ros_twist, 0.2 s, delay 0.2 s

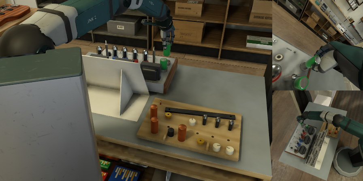R 655 -506 174, 0 0 -100, 75 -66 0, 28, tips 15 26 124, 24 69 125, 6 69 125. Base. Camera -492 -138 767, 80 -14 -59, -20 -98 -3

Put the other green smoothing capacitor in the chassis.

twist: {linear: {x: 0.000, y: 0.001, z: -0.042}, angular: {x: 0.00, y: 0.00, z: 0.00}}
gripper: {position: 0.013}
thumb: {thumb_x: 0.000, thumb_y: 0.000, thumb_z: 0.000}
index: {index_x: 0.000, index_y: 0.000, index_z: 0.000}
middle: {middle_x: 0.000, middle_y: 0.000, middle_z: 0.000}
cmd_vel: {linear: {x: 0.000, y: 0.000}, angular: {z: 0.00}}
